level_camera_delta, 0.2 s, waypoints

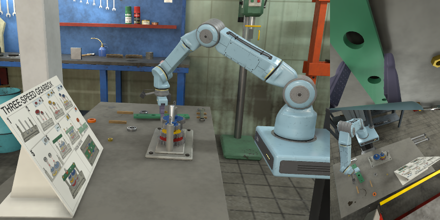R -8 426 1510, 0 100 0, -10 0 100, 51. Base. Camera 448, 1 26 96, 100 -2 0

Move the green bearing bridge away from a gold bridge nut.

R501505500500500500490 B500500500
